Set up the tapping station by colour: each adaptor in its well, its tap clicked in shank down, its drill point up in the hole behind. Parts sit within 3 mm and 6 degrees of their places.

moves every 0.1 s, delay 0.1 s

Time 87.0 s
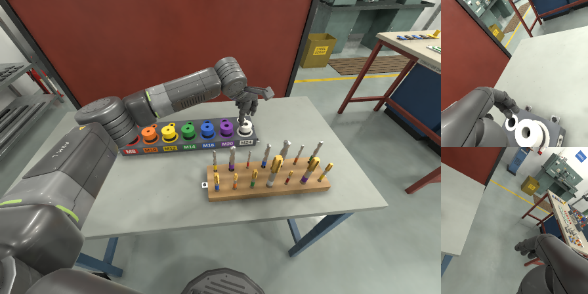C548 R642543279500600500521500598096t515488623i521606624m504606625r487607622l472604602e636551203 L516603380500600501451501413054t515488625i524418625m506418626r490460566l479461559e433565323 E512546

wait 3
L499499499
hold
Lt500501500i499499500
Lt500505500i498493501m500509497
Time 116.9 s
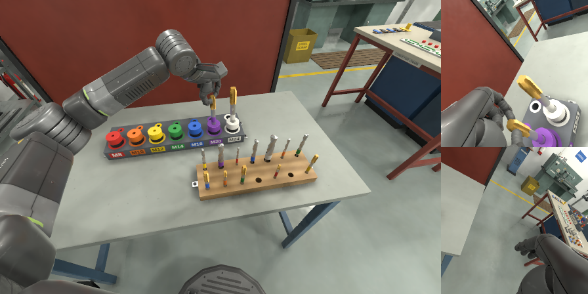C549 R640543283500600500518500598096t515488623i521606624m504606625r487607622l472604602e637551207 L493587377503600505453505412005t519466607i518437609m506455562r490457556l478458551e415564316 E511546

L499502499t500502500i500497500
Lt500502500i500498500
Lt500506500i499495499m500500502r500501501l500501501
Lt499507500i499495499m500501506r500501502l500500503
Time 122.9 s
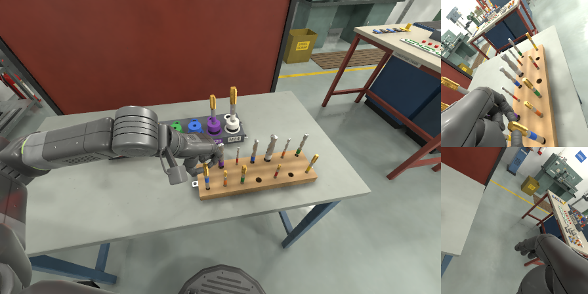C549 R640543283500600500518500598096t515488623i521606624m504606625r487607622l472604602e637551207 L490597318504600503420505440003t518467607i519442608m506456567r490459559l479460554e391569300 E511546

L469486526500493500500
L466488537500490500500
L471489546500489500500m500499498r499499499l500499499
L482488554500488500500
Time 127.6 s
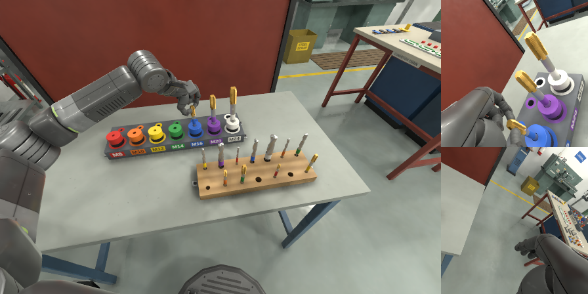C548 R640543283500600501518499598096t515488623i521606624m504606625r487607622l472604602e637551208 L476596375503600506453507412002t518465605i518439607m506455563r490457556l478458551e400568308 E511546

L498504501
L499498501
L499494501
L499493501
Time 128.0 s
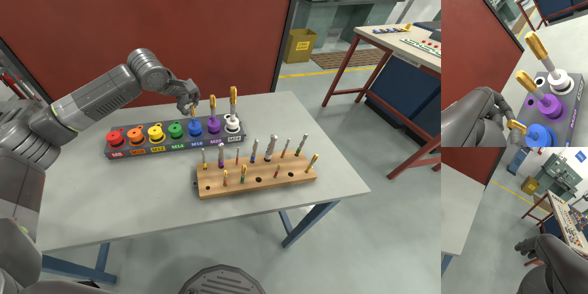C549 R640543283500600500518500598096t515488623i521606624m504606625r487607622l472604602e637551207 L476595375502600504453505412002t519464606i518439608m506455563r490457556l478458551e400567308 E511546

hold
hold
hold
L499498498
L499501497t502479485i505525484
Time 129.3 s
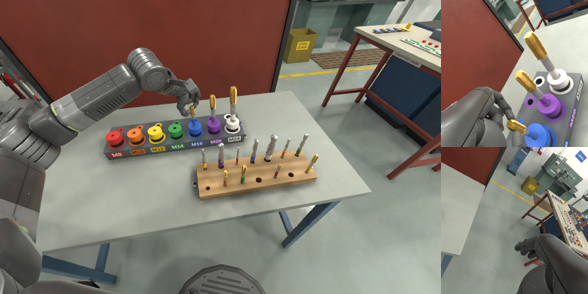C549 R640543283500600500518500598096t515488623i521606624m504606625r487607622l472604602e637551207 L476595374502600504453505412012t518472608i517433609m506456565r490459557l478459552e400568307 E511546

Lt499502499m500500506r500501504l501502506
Lt499500499m500500506r500500503
Li500501500r500500502l501500502
L499498500r500500502l500500502
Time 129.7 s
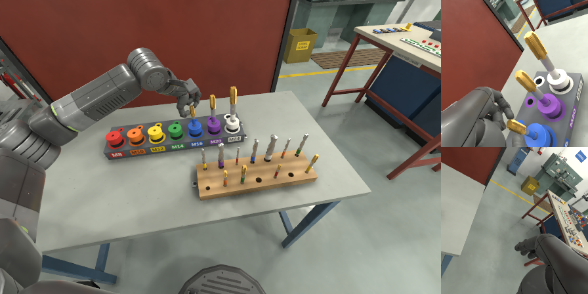C549 R640543283500600500518500598096t515488623i521606624m504606625r487607622l472604602e637551207 L476595374502600504453505412014t517474607i517432608m506456573r490460562l478460558e400568307 E511546

L499493500r500500502
L500486499m500500501r500500502e500491502
L503476495500499500500i500499500r500500502
L507470489r500500502l501501501
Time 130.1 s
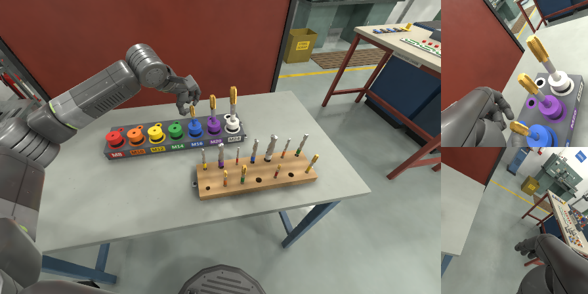C549 R640543283500600500518500598096t515488623i521606624m504606625r487607622l472604602e637551207 L476591374502600504454505412014t517473607i517433608m506456574r490460565l478460559e400565308 E511546

L517475477500498500500
L526487466500497500500
L534499456500496500500
L537505452500496500500
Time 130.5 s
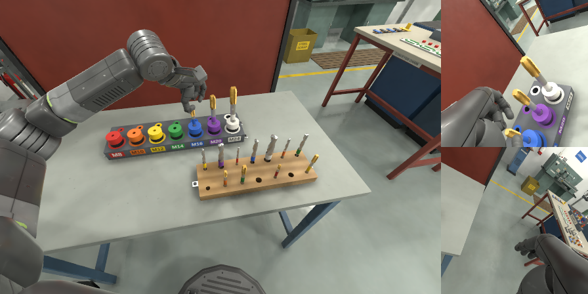C549 R640543283500600500518500598096t515488623i521606624m504606625r487607622l472604602e637551207 L485585362502600505457505410014t517473607i517432608m506456574r490460566l479461560e404563311 E511546

L539507450500496500500
L539507451500496500500
L539507450499496500500e535502516
L538507450499496500500e540501516
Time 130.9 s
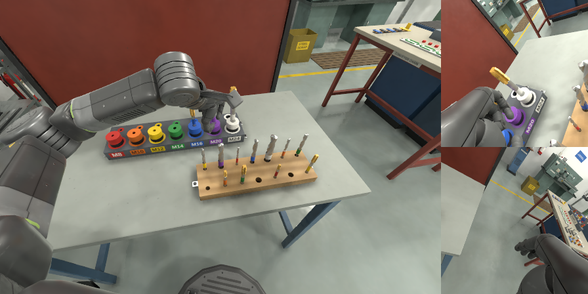C549 R640543283500600500518500598096t515488623i521606624m504606625r487607622l472604602e637551207 L500588343502600505462505408014t517473607i517432608m506456574r490460566l479461560e414565316 E511546

L537507451500496500500
L536510453500496500500e548498514
L529517463500497500500e537496511
L520523474e526501506
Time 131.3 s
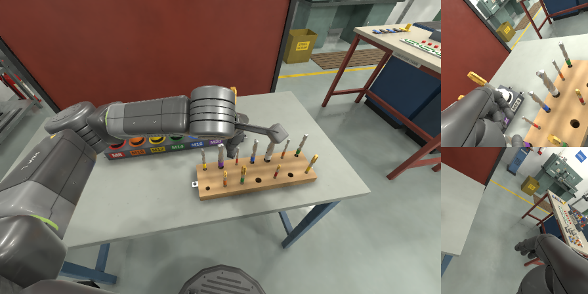C548 R640543283500600500518500598096t515488623i521606624m504606625r487607622l472604602e637551207 L514592326501600505467505406014t517473607i517432608m506456574r490460566l479461560e430565321 E511546

L510524486e513509501
L503519494e505510499
L499511500
hold
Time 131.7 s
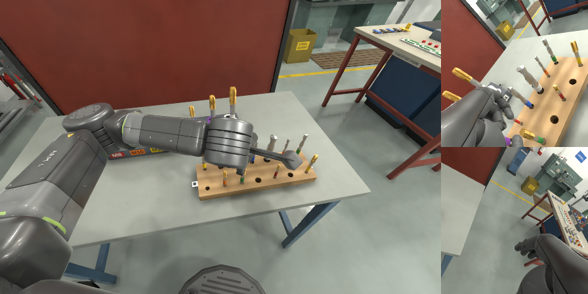C549 R640543283500600500518500598096t515488623i521606624m504606625r487607622l472604602e637551207 L517600322501600505467505406014t517473607i517432608m506456574r490460566l479461560e433567321 E511546

hold
hold
L499503500500499500500
L499507499
L499514499
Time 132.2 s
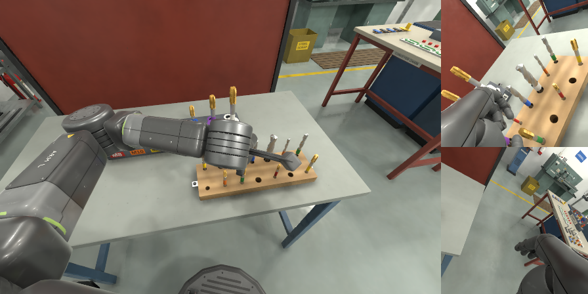C549 R640543283500600500518500598096t515488623i521606624m504606625r487607622l472604602e637551207 L517600322501600505467505406014t517473607i517432608m506456574r490460566l479461560e433568321 E511546

L499517500t500497500i500503500
L499517500t501495500i501505500
L499512500i501505500
Lt500497500i500505500
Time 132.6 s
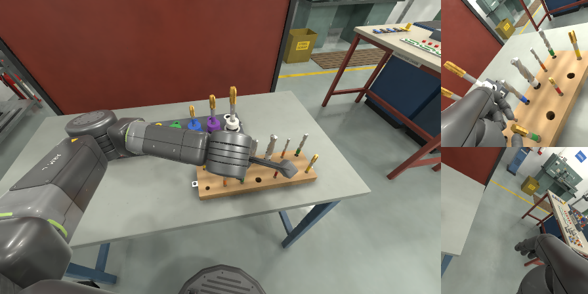C549 R640543283500600500518500598096t515488623i521606624m504606625r487607622l472604602e637551207 L517607322501600505468505406009t517470607i518436608m506456574r490460566l479461560e433572320 E511546

Li500505500
Lt500499500i501505500
Lt500498500i501506500
Lt500497500i501505500
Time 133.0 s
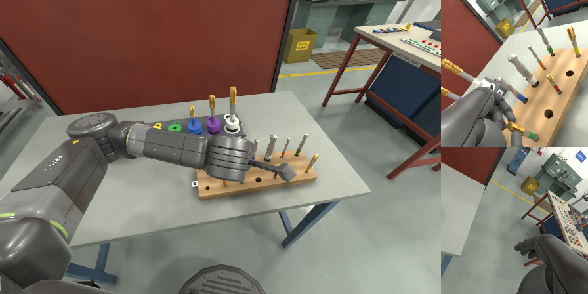C549 R640543283500600500518500598096t515488623i521606624m504606625r487607622l472604602e637551207 L517608322501600505468505406004t517468607i519441608m506456574r490460566l479461560e433572320 E511546

L499500500t500498498i500503498l500500499
L499500500t501492495i501507494m500500497r500499498l500500498
Lt502487492i503512491r500500497l501500497
Lt502486492i503513491m500500497r500500497
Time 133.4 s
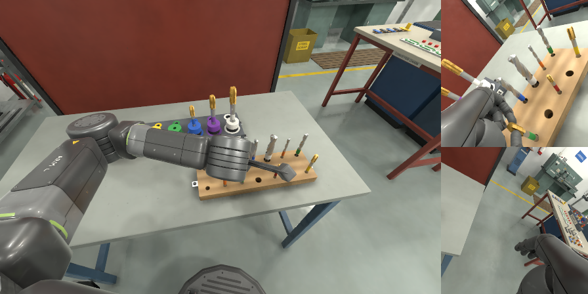C549 R640543283500600500518500598096t515488623i521606624m504606625r487607622l472604602e637551207 L517608322501600505468505406002t518467606i518443608m507456573r490460565l479461559e433572320 E511546

L499496500t501485492i503515491m500500497r500500497l501499497
L499491500t501485492m500500497r500500497
L499480500m500500497r500500497l500500498
L499467500m500500497r500500497l500500498
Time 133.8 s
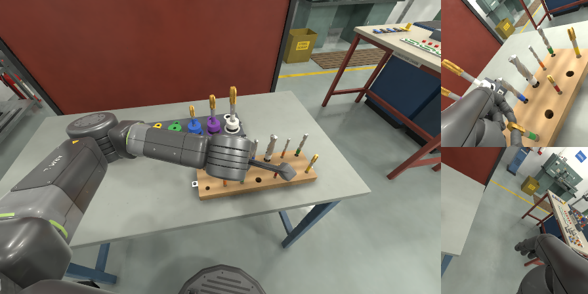C549 R640543283500600500518500598096t515488623i521606624m504606625r487607622l472604602e637551207 L517606322501600505468505405001t518466606i519443608m507456569r490460561l479460555e433571320 E511546

L499455500e505465507
L499448500m500500497r500499497l500499498e502445508
L499445501e498436506
L498445501t502485492m500500497l500499498e498436500
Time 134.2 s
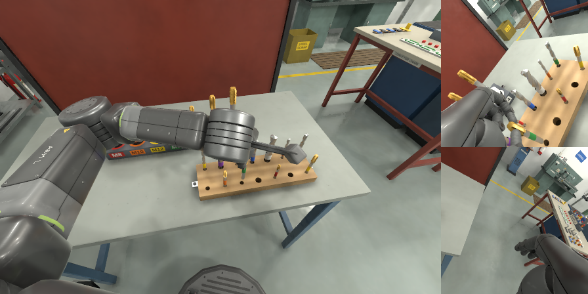C549 R640543283500600500518500598096t515488623i521606624m504606625r487607622l472604602e637551207 L517589322501600505468505406001t518466606i519443608m507456566r490459558l479460553e434553323 E511546

L493448504499500500500e492450496
L485453511m500499498r500499499l500499499
L474466520
L464480530
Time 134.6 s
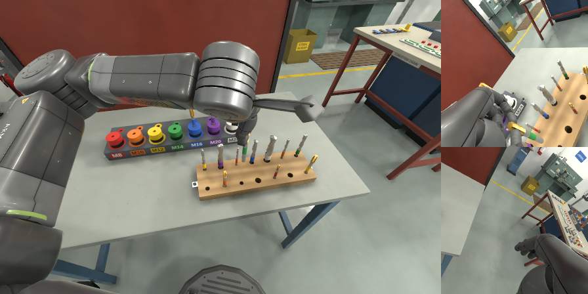C548 R640543283500600500518500598096t515488623i521606624m504606625r487607622l472604602e636551207 L513571325501600504468504405002t518466606i519443608m507456563r490459557l478459551e428540321 E511546

L456493537r499499499
L453502540
L452505540
L453506539
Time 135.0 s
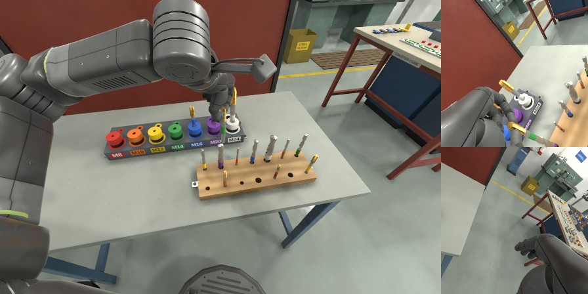C549 R640543283500600500518500598096t515488623i521606624m504606625r487607622l472604602e637551207 L498569339501600504468504405002t518466606i519443608m507455563r490458556l478459551e410544315 E511546

L453506539
L453506539
L452507539
L452506539
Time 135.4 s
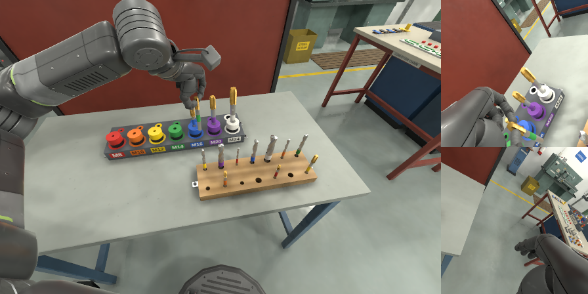C548 R640543283500600500518500598096t515488623i521606624m504606625r487607622l472604602e637551207 L480571354501600504468504405002t518466606i519443608m507455563r490458556l478459551e397549307 E511546

L454509538
L457512536
L464521529
L475529520
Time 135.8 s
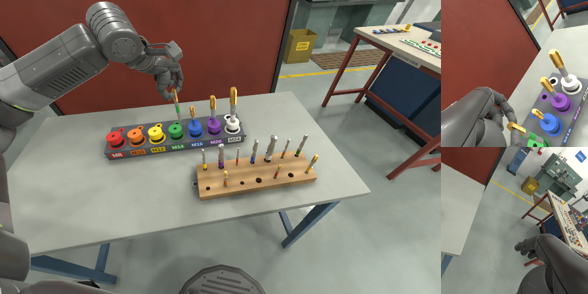C548 R640543283500600500518500598096t515488623i521606624m504606625r487607622l472604602e637551207 L463575368501600504468504405002t518466606i519443608m507455563r490458556l478459551e391553302 E511546

L486531510
L495525504
L499515501
hold
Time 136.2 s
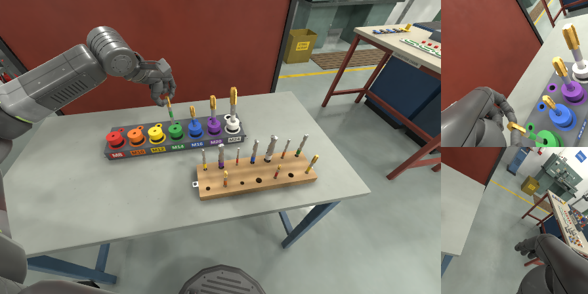C549 R640543283500600500518500598096t515488623i521606624m504606625r487607622l472604602e637551207 L459586372501600504468504405002t518466606i519443608m507455563r490458556l478459551e389557300 E511546

hold
hold
L498502501
L498505501
L498508501
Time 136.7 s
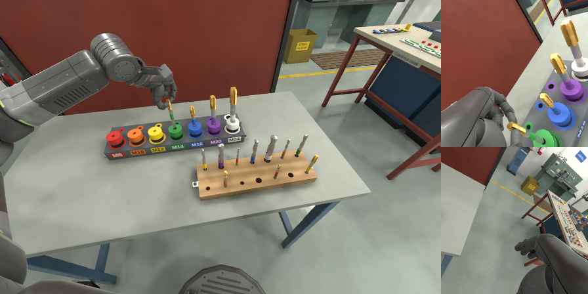C548 R640543283500600500518500598096t515488623i521606624m504606625r487607622l472604602e637551207 L458587372501600504468505405002t518466606i519443608m507455563r490458556l478459551e389557300 E511546

L499508500
L500508500
L500509500501501499500
L500510499
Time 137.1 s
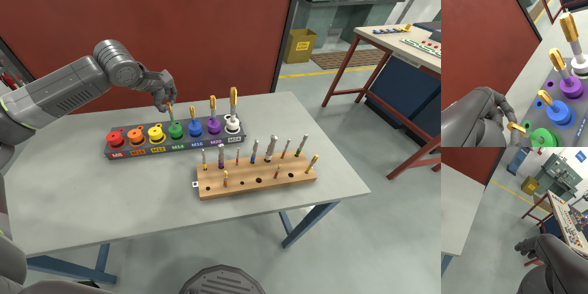C549 R640543283500600500518500598096t515488623i521606624m504606625r487607622l472604602e637551207 L458591372501600504468505405002t518466606i519443608m507455563r490458556l478459551e389559299 E511546

L499511499501500500500
L499507499
hold
hold
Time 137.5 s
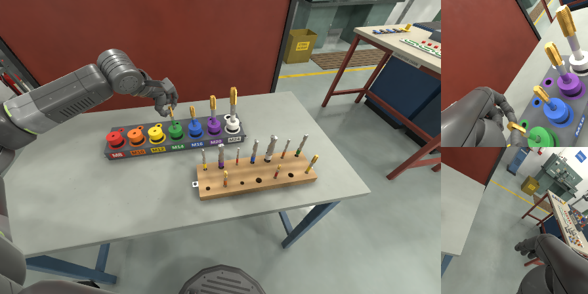C549 R640543283500600500518500598096t515488623i521606624m504606625r487607622l472604602e637551207 L458594372501600506467506406002t518466606i519443608m507455563r490458556l478459551e388560298 E511546

hold
L499502500t503478486i504522483m500500501r500499500
L499505500t505472480i506526477
L499511499
L499514498t505471479i507527476e497501497
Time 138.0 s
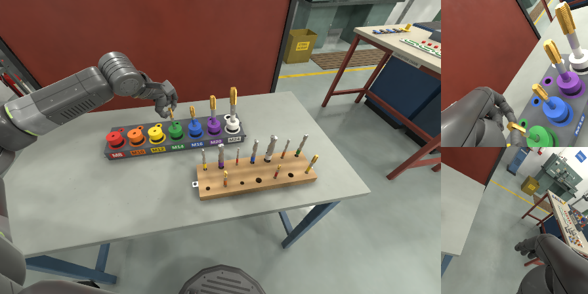C548 R640543283500600500518500598096t515488623i521606624m504606625r487607622l472604602e637551207 L458595372502600506467506406002t518466606i519443608m507455563r490457556l478459551e388560298 E511546

L499517498m500500499
L498519499t504472479i507528477
L498519500
L498518500
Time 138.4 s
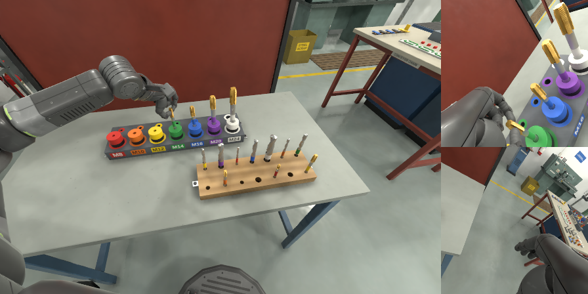C548 R640543284500600501518499598096t515488623i521606624m504606625r487607622l472604602e637551208 L458596373502600508467508406001t518464604i518440607m507455563r490457556l478459551e387560299 E511546

L498512500t504474482i507530479
L498506500
L498500500
L499496500
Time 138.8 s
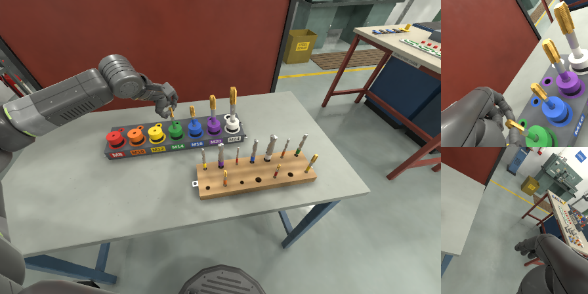C548 R640543283500600500518500598096t515488623i521606624m504606625r487607622l472604602e637551207 L458595372502600506467506406001t517463605i518440607m507455563r490457556l478459551e387560298 E511546

L499495500
hold
Lt504474479i507530477
hold
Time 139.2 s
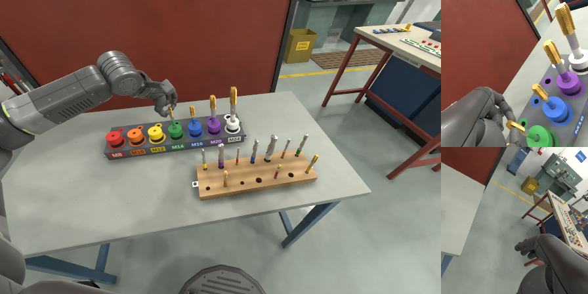C549 R640543283500600500518500598096t515488623i521606624m504606625r487607622l472604602e637551207 L458594372501600505467506406001t517463606i518440608m507455563r490457556l478459551e387559298 E511546

hold
L499496500
L499494500
L500494500
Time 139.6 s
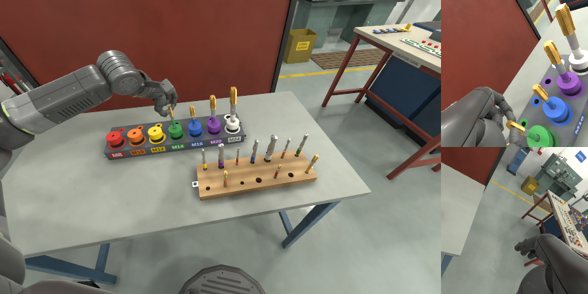C549 R640543283500600500518500598096t515488623i521606624m504606625r487607622l472604602e637551207 L458593372501600506467506406001t517463606i518440608m507455563r490457556l478459551e388559298 E511546

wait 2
L499499500
hold
L499502499
L499506499
L499513499
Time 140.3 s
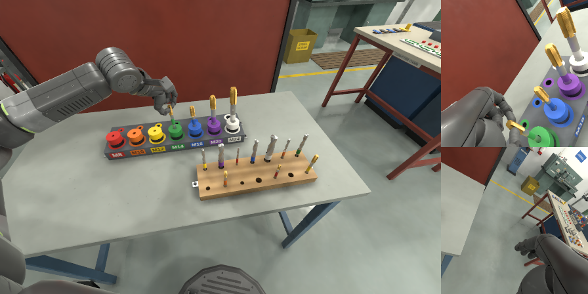C549 R640543283500600500518500598096t515488623i521606624m504606625r487607622l472604602e637551207 L458593372501600506467506406001t517463606i518440608m507455563r490457556l478459551e388559298 E511546

L498518499
L499519499
L498523498
L498524499
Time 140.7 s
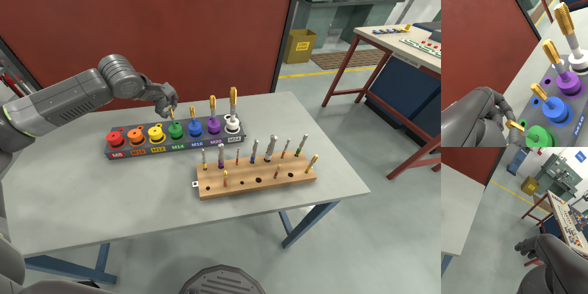C548 R640543283500600501518499598096t515488623i521606624m504606625r487607622l472604602e637551208 L459596372502600508467508406000t517462604i518439607m507455563r490457556l478459551e387560298 E511546

L497523500t505475483i507532478
hold
L498521501
hold
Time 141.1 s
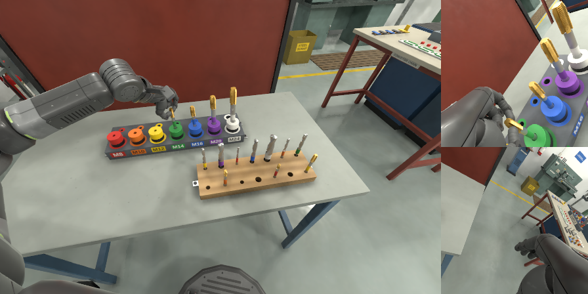C548 R640543284500600501518499598096t515488623i521606624m504606625r487607622l472604602e637551209 L458597373503600509467509406000t517462602i518438606m507455563r490457556l478459551e387561299 E511546

L498520501
L498517501
L498513501
L498506501
L498499502
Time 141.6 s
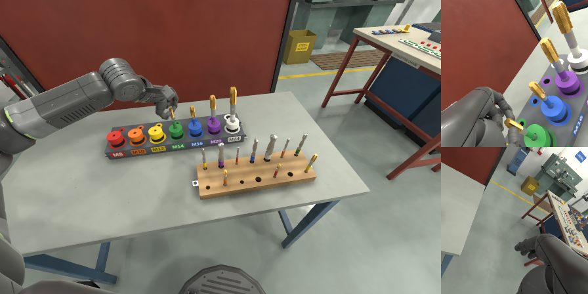C548 R640543284500600500518500598096t515488623i521606624m504606625r487607622l472604602e637551208 L458596372502600508467508406001t517462603i518438607m507455563r490457556l478459551e387561299 E511546

L499495502
L499494501
L499494500
Lt505475480i507531475
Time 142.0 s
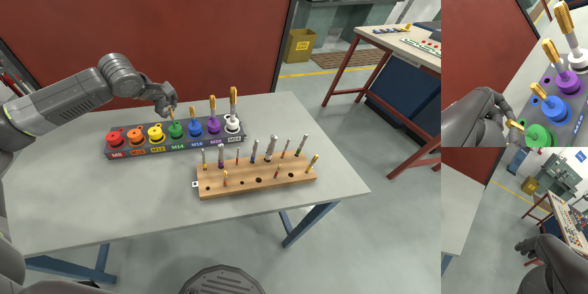C549 R640543283500600500518500598096t515488623i521606624m504606625r487607622l472604602e637551206 L458595371501600505467505406000t517462605i518439609m507455563r490457556l478459551e387560298 E511546

hold
hold
L500499499
L500503499t503480485i505525482
Lt501492496i501510496
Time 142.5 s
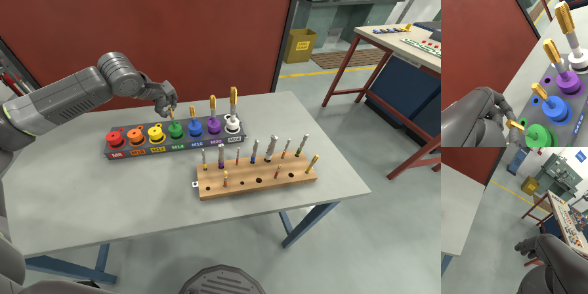C549 R640543283500600500518500598096t515488623i521606624m504606625r487607622l472604602e637551206 L458595371502600506467506406000t517462606i518440609m507455563r490457556l478459551e387560298 E511546

L499503499t500501500i500499500
Lt500501500i500498500
Lt500502500i500497500
Lt500502500i500497500
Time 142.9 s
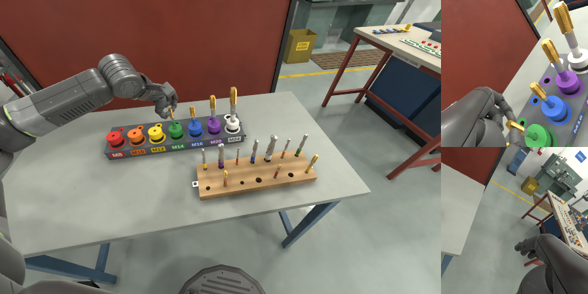C548 R640543283500600500518500598096t515488623i521606624m504606625r487607622l472604602e637551207 L458596371502600506467506406002t517464606i518438609m507455563r490457556l478459551e387560298 E511546

Lt500506501i499495500m500500502r500501501l500501501
Lt500508501i499496499m500501506r500500503l500501504
Lt501506500m500502507r500501504l500501503
Li500500499m500501507l501501506
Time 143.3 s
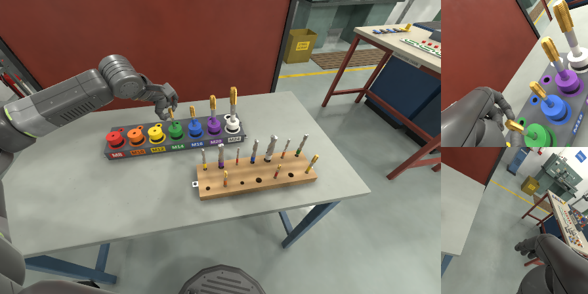C549 R640543283500600500518500598096t515488623i521606624m504606625r487607622l472604602e637551207 L458596371501600506467506406011t517471607i517434609m507456567r490458558l478460554e387560298 E511546

Lm500500506r500503504
Lr500502504l501501504
L499498500
L499493500m500500502r500500502
